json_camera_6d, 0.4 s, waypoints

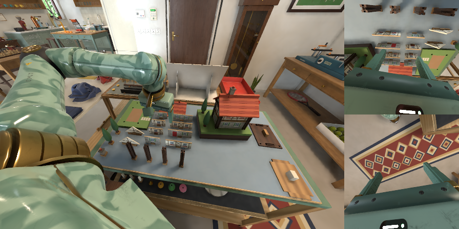R 477 403 -5, 1 74 67, 35 -63 69, 110. L -47 10 467, 7 62 78, -94 -22 26, 80. Base. Head 39 42. Camera 540, 0 -74 -67
{"right": {"position": [0.477, 0.403, -0.005], "rotation": [-0.938, -0.226, 0.263, 0.347, -0.630, 0.694], "gripper": 0.110}, "left": {"position": [-0.047, 0.010, 0.467], "rotation": [-0.336, 0.750, -0.570, -0.939, -0.223, 0.260], "gripper": 0.080}, "base": [0.000, 0.000, 0.000], "head": [0.686, 0.732]}

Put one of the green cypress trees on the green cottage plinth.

{"right": {"position": [0.478, 0.403, -0.005], "rotation": [-0.938, -0.225, 0.265, 0.347, -0.630, 0.695], "gripper": 0.110}, "left": {"position": [-0.141, -0.003, 0.497], "rotation": [-0.213, 0.811, -0.545, -0.976, -0.147, 0.163], "gripper": 0.070}, "base": [0.000, 0.000, 0.000], "head": [0.686, 0.732]}
